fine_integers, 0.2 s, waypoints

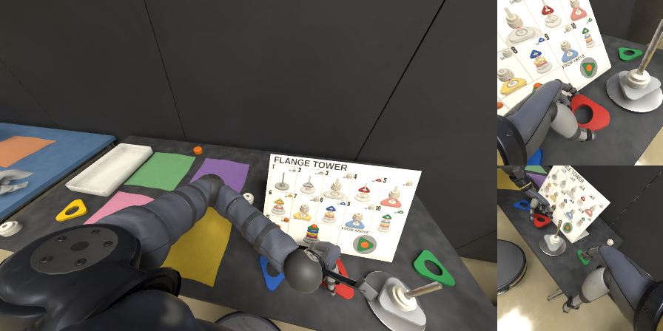R 350 -476 223, -12 12 -98, 71 70 -1, 96, tips 16 -12 123, 24 106 124, 7 106 125, -10 41 66, -22 39 59. L 372 -97 47, 0 -44 -90, -100 0 -1, 57, tips 15 2 124, 15 -96 125, 7 -45 63, -10 -42 56, -22 -42 51. Base. Head 30 42. Camera 123 41 586, 64 37 -67, 50 -87 0
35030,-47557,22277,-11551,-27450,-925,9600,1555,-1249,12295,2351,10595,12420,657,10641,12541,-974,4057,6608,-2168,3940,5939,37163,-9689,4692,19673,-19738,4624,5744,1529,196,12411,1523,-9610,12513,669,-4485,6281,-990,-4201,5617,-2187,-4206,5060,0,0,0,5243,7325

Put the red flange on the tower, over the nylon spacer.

34999,-47525,22273,-11551,-27453,-924,9600,1580,-1270,12322,2347,10610,12446,666,10686,12472,-977,4043,6587,-2151,3941,5943,37135,-9633,4978,19659,-19730,4627,4255,1776,-3190,12221,1623,-6317,12460,667,-4487,6272,-990,-4301,5517,-2152,-4208,5045,0,-1,2,5237,7324
